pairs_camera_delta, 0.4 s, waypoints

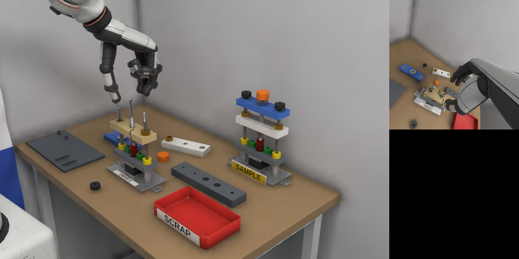R -157 -94 1171, 2 91 41, 75 -28 60, 58, tips 21 27 177, 34 106 178, 9 106 178, -14 57 94, -30 55 85. Base. Camera 651, -1 -91 -42

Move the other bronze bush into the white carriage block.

position x=+0 y=+81 z=+38 rotation rx=-4.9 ry=+1.6 rz=-4.3 grip=-1 thumb thumb_x=+0 thumb_y=+0 thumb_z=+0 index index_x=+0 index_y=+0 index_z=+0 middle middle_x=+0 middle_y=+0 middle_z=+0 ring ring_x=+0 ring_y=+0 ring_z=+0 little little_x=+0 little_y=+0 little_z=+0 | base forward=+0 left=+0 turn_left=+0.0
